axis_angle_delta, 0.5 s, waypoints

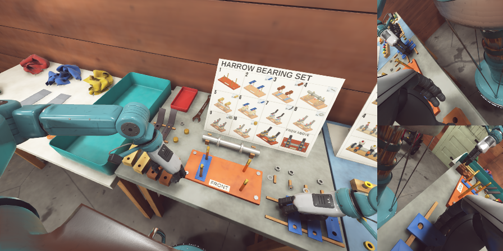R 355 -227 17, 0 0 -100, -3 100 0, 31, tips 15 23 124, 21 68 125, 5 69 125. L 308 177 75, 0 20 -98, 0 98 20, 42, tips 15 -19 124, 21 -76 125, 4 -76 125. Base. Camera 126 28 565, 61 24 -75, 36 -93 0

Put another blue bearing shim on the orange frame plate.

right position: 0.8 2.6 5.1; gripper: 1.6; thumb: 0.1 2.1 -0.5; index: -0.1 -1.3 -0.4; middle: 0.0 -0.7 -0.2
left position: 0.0 0.0 0.0; rotation: -0.66 -0.32 0.68 0.2; gripper: 4.2; thumb: 0.0 0.0 0.0; index: 0.0 0.0 0.0; middle: 0.0 0.0 0.0
base: 0.0 0.0 0.0
